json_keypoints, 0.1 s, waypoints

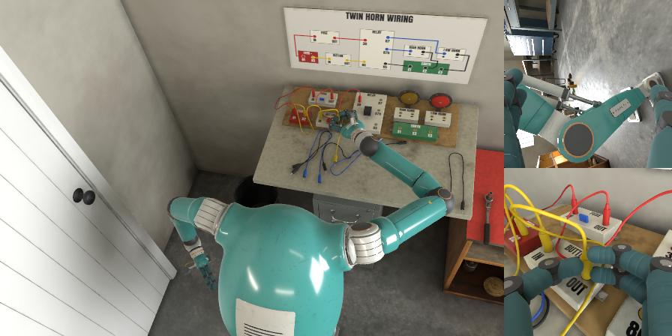R 663 -49 915, 74 62 -27, 65 -76 2, 4, tips 0 -13 131, 12 7 131, -12 9 132. L 24 370 455, -68 -63 -38, 25 29 -93, 126, tips 0 75 145, 12 -74 147, -12 -74 147. Base. Camera -509 -291 2340, 50 29 -82, 29 -94 -16
{"right": {"points": [574.6, -123.7, 947.1, 655.0, -39.8, 914.8, 670.7, -58.1, 915.4], "thumb": [0.0, -13.0, 130.8], "index": [11.5, 7.2, 130.8], "middle": [-11.5, 9.0, 131.6]}, "left": {"points": [105.1, 445.4, 500.4, 41.4, 391.1, 387.6, 5.6, 348.8, 522.7], "thumb": [0.0, 75.1, 145.4], "index": [11.5, -74.1, 146.5], "middle": [-11.5, -74.1, 146.5]}, "base": [0.0, 0.0, 0.000]}

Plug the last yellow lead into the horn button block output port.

{"right": {"points": [575.3, -123.3, 946.3, 650.8, -34.5, 911.6, 676.2, -64.5, 912.5], "thumb": [0.0, -19.1, 129.3], "index": [11.5, 18.5, 130.3], "middle": [-11.5, 18.2, 130.2]}, "left": {"points": [105.8, 445.1, 500.2, 42.1, 390.7, 387.4, 6.3, 348.4, 522.6]}, "base": [0.3, 0.4, 0.000]}
